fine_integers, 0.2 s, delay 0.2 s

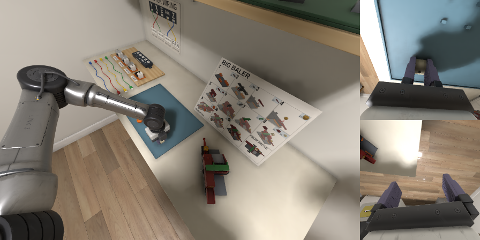R 317 -317 318, 0 0 -100, 0 -100 0, 94. L 427 293 19, -1 0 -100, 95 -33 -1, 22. Base. Head 34 54. Camera 221 41 598, 49 33 -81, 55 -83 0
31705,-31718,31806,-31410,-1,2,9400,42692,29280,1912,-25567,-18218,116,2191,0,0,0,5869,9412

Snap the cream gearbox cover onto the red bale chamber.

31702,-31719,31806,-31409,0,1,9400,42695,29292,2916,-25567,-18218,111,34,-3,-14,1,5864,9412
